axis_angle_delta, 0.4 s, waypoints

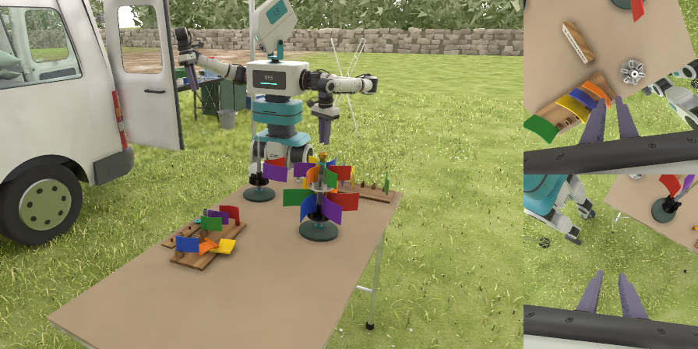R 479 -246 1217, -6 19 -98, 95 32 0, 31. L 400 420 1008, -8 0 -100, -40 -92 4, 20. Base. Camera 2004 965 1527, -81 -44 -38, -48 88 -1

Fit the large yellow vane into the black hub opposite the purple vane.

right rotation: -1.00 -0.05 0.07 0.1
left position: -5.2 13.0 -7.2; rotation: 0.13 0.30 0.95 23.1
base: 0.0 0.0 0.0
